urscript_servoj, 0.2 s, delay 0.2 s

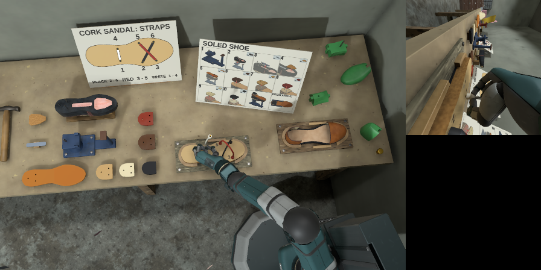R joints 70 27 121 -37 -55, 252 -579 49, -25 -75 -61, 87 -46 21, 0, tips 13 35 107, 19 55 108, 7 45 63. Torso joints 481. Base. Camera 394 -232 1482, -10 -26 -96, -93 35 0
servoj([1.2185, 0.4785, 2.1190, -0.6521, -0.9604])
rq_move(255)
set_thumb([0.013, 0.035, 0.107])
set_index([0.019, 0.055, 0.108])
set_middle([0.007, 0.045, 0.063])
set_torso([0.481])
set_base([0.000, 0.000, 0.0000])

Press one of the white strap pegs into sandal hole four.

servoj([1.2211, 0.5162, 2.1268, -0.7236, -0.9305])
set_thumb([0.020, 0.056, 0.094])
set_index([0.023, 0.036, 0.095])
